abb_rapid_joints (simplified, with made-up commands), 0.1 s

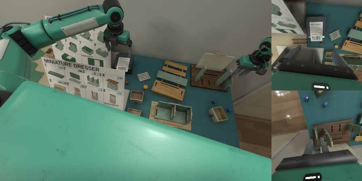R joints 69 48 -80 73 -102 81 18, 681 -393 144, 0 0 -100, -12 99 0, 26. L joints 65 50 -68 108 75 -97 54, 557 260 232, 0 0 -100, 0 -100 0, 110. Torso joints 714. Base. Camera 117 20 723, 44 15 -89, 32 -95 0
T_ROB_R: MoveAbsJ [69.5,47.8,-79.7,73.5,-101.7,80.8,18.4], v10, fine, tool0;
T_ROB_R: g_MoveTo 26.1;
T_ROB_L: MoveAbsJ [64.9,50.0,-67.9,107.6,75.4,-96.8,53.6], v10, fine, tool0;
T_ROB_L: g_MoveTo 110.0;
Set_torso [713.5];
Set_base [0.0,0.0,0.0];

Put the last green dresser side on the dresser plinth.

T_ROB_R: MoveAbsJ [68.4,46.4,-80.1,71.1,-102.4,79.4,18.0], v150, fine, tool0;
